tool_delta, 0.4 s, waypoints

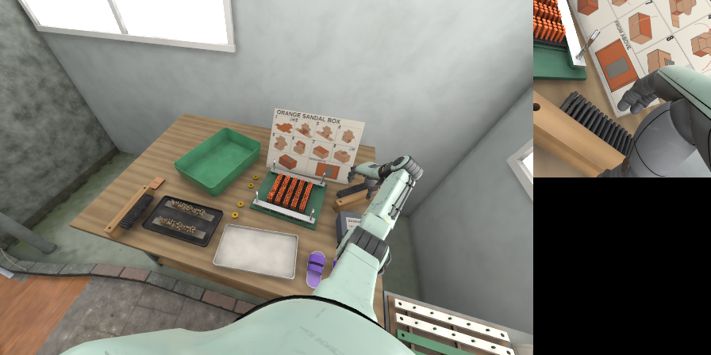R 409 725 596, 10 99 4, -36 0 93, 95, tips 19 1 148, 31 110 150, 8 120 150, -14 49 79. Base. Head 28 48. Camera 813, 0 74 67, 100 0 0

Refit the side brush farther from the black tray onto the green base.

R501500502500500500498t500500500i500500500m500495500r500500500 B500500500
